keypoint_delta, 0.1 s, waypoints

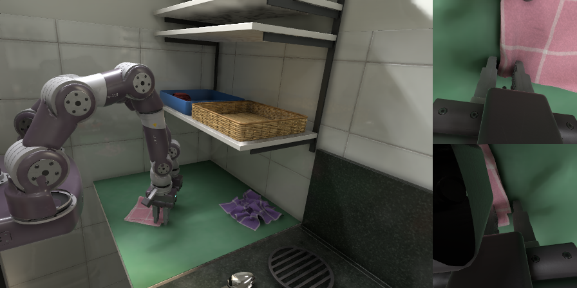R -160 560 776, -3 100 8, 99 4 -14, 25. L -157 560 875, -6 100 -6, -99 -5 14, 25. Base. Camera 1415, 2 33 95, 100 -6 0

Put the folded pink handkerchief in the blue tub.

R492500501506500500494500501 L492499501508501499496500501 B500500500
